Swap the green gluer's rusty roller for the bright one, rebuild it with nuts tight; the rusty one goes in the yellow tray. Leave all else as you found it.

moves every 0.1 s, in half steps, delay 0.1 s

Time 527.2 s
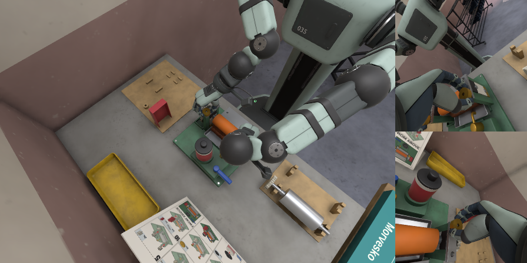C564 R499643337500600500404500473019t513522605i520554605m505555605r492534550e520556397 L528644305500600500456500410020t512479604i520448605m505446605r492466551e580585314

R500498503500404500500 L503496503501404501500
R500500506500392500500r500501498e424508599 L502496504501392501500m500510496r500499498
R499500504500390500500 L500496503500390500500
R499500504500390500500 L501496501500388500500e573428486
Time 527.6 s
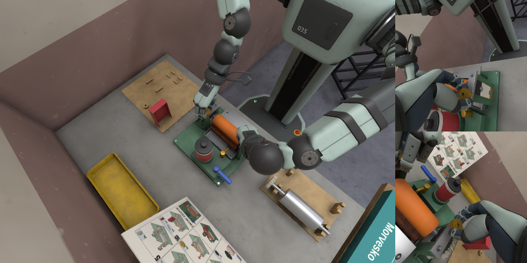C564 R499642337500600500441501419019t514522605i520554605m505555605r492534548e509555411 L528644305500600500520500402019t511479604i520448605m505446606r492466549e590573309

R499500504500388500500 L501496501500388500500t504484496r500499498
R500500503501388501500t499518494r499501500 L503496500500388500500
R500500503499388501500 L503496500500388500500
R500500503500386500500 L504498498500388500500
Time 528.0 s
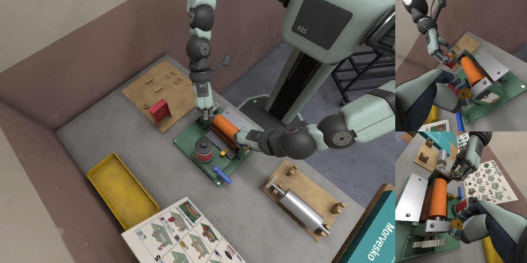C564 R499642337500600500530500404019t514523604i520554605m505555605r491535547e500562422 L528644305501600500591500459019t512478604i520447605m506445606r492464547e607556308

R500500503501386501500 L506498500500388500500e509464525
R501500501501386501500 L506498500500388500500
R501500501501388501500t498517495r500501499 L506500500500390500500m499512495r500499500
R503500503501388501500 L506500500499390499500
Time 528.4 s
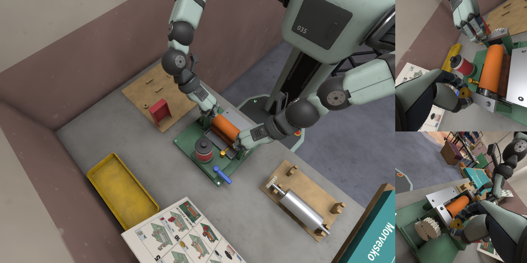C564 R499642337500600500591500458019t514523604i520554606m505555605r491536547e503568407 L527644305500600501592500539019t513477604i520446605m506444606r492464547e605548316

R504498501501388501500 L507500501500388497500
R506498500501388501500 L507502501500388497500
R508498500503394503500 L507502501499394499500
R508498500503432503500 L509500503500432500500
